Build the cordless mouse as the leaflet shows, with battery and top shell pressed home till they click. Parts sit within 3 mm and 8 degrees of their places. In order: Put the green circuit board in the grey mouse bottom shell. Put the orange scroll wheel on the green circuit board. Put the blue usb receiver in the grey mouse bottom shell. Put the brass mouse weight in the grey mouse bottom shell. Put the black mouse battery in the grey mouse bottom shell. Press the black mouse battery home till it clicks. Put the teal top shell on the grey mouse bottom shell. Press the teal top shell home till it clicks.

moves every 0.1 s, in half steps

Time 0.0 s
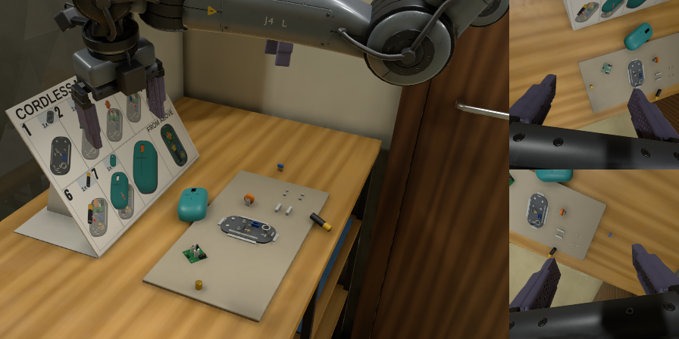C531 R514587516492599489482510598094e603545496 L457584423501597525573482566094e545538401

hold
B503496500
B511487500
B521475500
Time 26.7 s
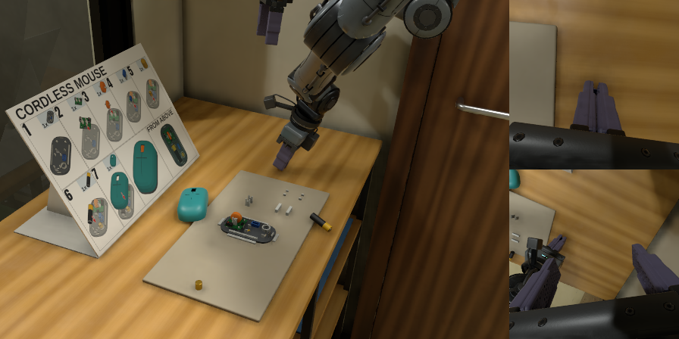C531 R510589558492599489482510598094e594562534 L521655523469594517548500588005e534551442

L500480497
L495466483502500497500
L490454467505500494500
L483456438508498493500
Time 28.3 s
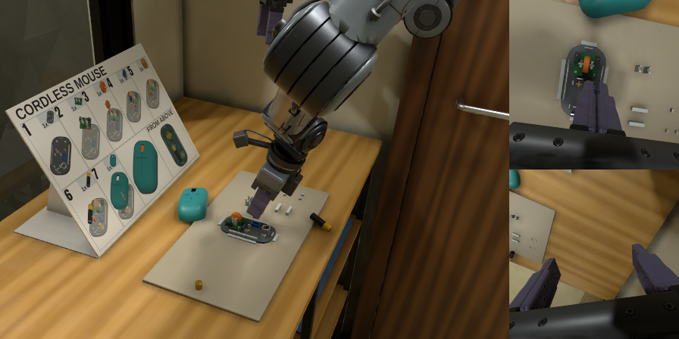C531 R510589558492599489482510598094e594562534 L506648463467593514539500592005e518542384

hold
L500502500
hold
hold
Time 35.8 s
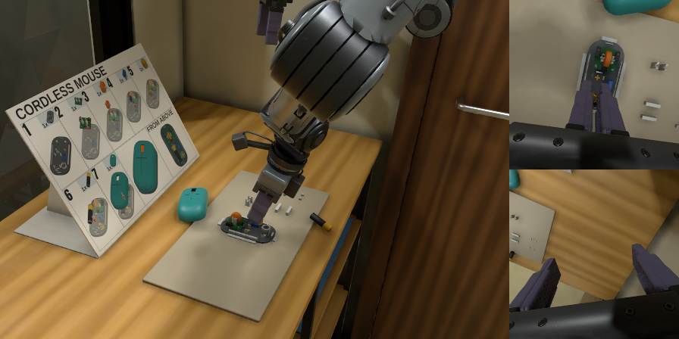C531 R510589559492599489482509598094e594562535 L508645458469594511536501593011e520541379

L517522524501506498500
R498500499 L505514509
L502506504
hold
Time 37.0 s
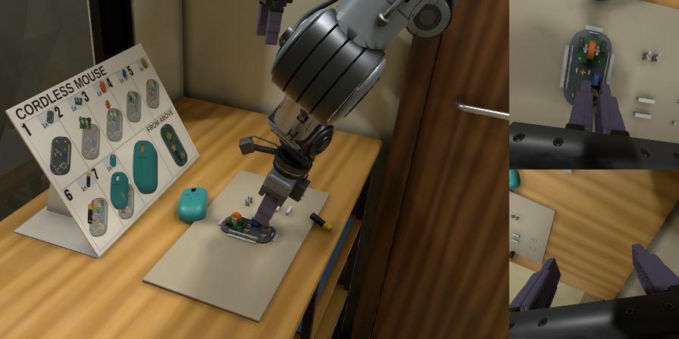C531 R510589558492599489482510598094e594562534 L510649461470594513538500593011e521543383

L502510501
L502510501
hold
L500506500
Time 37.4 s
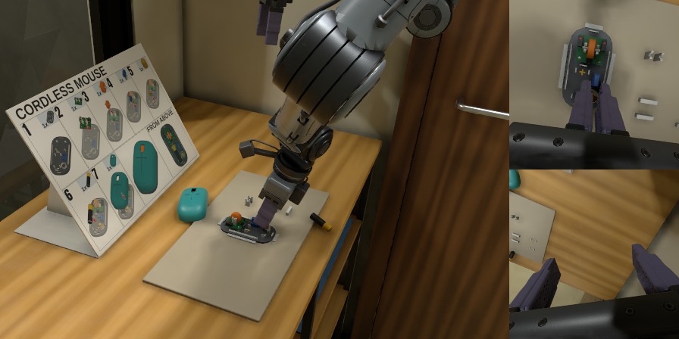C531 R510589558492599489482510598094e594562534 L510651461470594513538500592011e521544384

hold
hold
hold
L500500500499500502507
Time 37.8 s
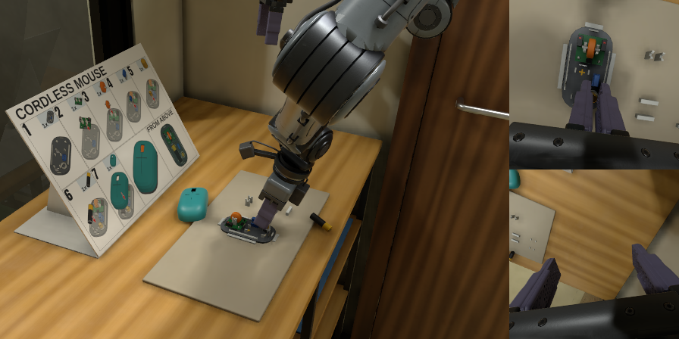C531 R510589558492599489482510598094e594562534 L510652461470594513538500592011e521544384

hold
hold
hold
hold
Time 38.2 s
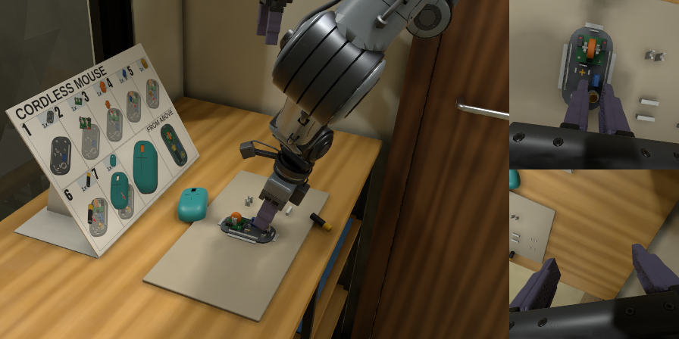C531 R510589558492599489482510598094e594562534 L510652461469594512538501592018e521544384

hold
L500496500
L500486500
L503476500501498498500
L507470501502490497500
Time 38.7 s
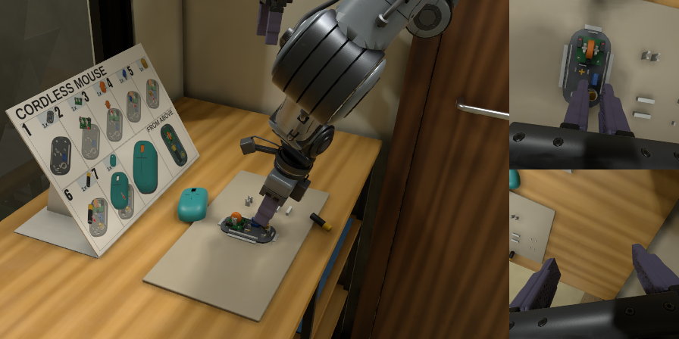C531 R510589558492599489482510598094e594562534 L511649461469594512537500593018e521543383

L522474505508476493540
L543486511514460488540
L557496512515444484540
L566500514518434481540
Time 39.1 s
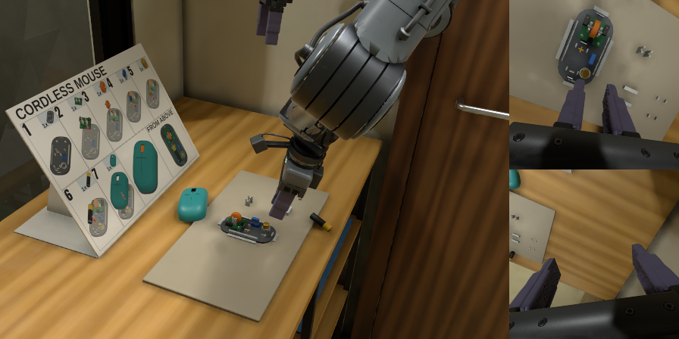C531 R510589558492599489482510598094e594562534 L519645463474596512508490599033e527547379

L569502516518430481529
L569502516516428480500
L566506516515430481500
L562516516514436483500
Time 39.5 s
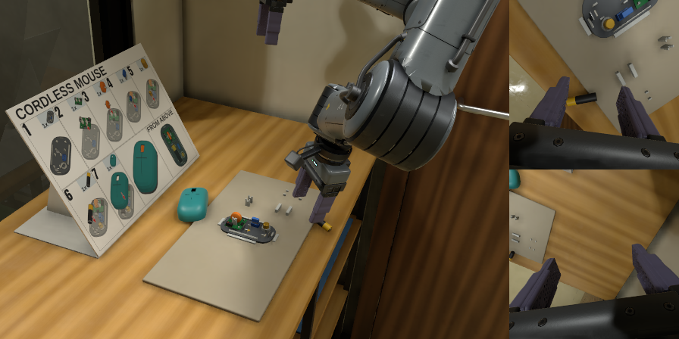C531 R510589558492599489482510598094e594562534 L534646466482598513453480586062e542554378

L550524511510448485500
L532526508505466491500
L515522504502482497500
L506512499501494498500
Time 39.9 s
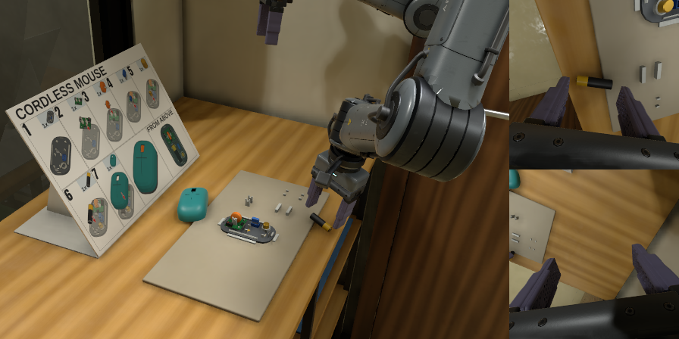C531 R510589558492599489482510598094e594562534 L542651468486598513429481568062e550558380

L501504498
hold
hold
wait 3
L497502500502498501500
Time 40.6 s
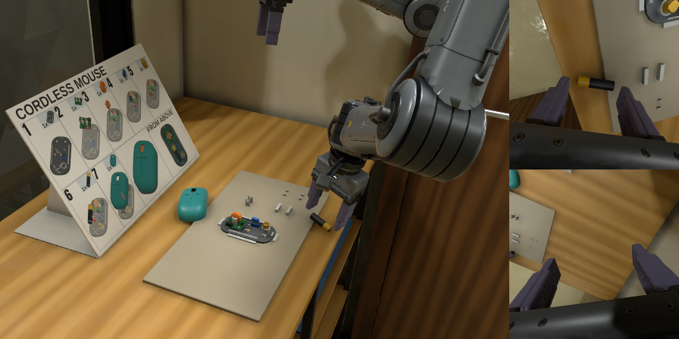C531 R510589558492599489482510598094e594562534 L542651468486598513429481568062e550558380

L496504499503496502500
L495506496
L497510498502498501500
L496512502
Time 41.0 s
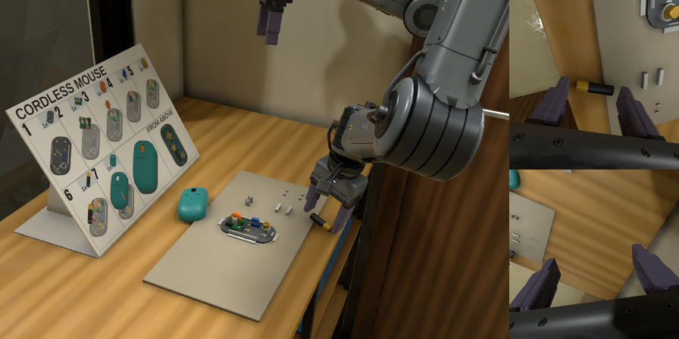C531 R510589558492599489482510598094e594562534 L541653468484598514428479566062e549558380

L498512503
L499508502
L500504500
hold
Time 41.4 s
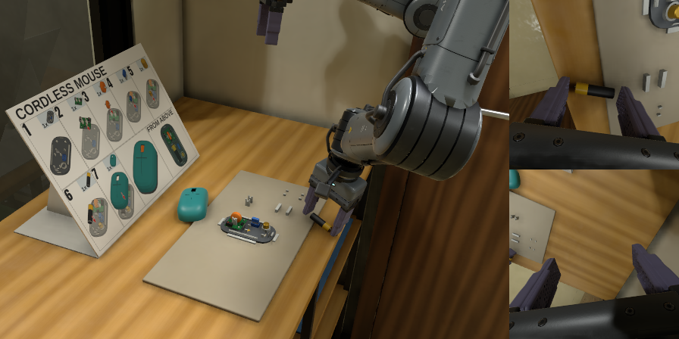C531 R510589558492599489482510598094e594562534 L541655468484598515428479566062e549558381

hold
L500500500502500501482
hold
hold
hold
